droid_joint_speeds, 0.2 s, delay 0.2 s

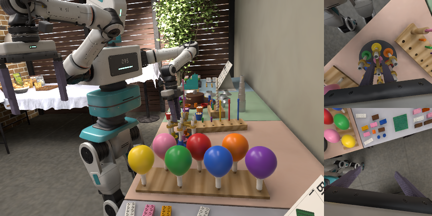R joints 123 -7 83 96 56 96 87, 311 -520 409, 0 0 -100, 0 -100 0, 128. L joints 99 40 -112 132 -103 73 -94, 345 136 143, 14 -2 -99, 13 99 0, 26. Torso joints 387. Base. Camera 946 -825 550, -56 78 -29, 82 56 -8

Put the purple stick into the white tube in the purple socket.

[0.00, -0.01, 0.00, 0.00, 0.00, 0.00, 0.00, 0.00, 0.24, 0.45, 0.04, -0.31, 0.33, 0.16, -0.21, 0.70, 0.000, 0.000, 0.000, 0.00]
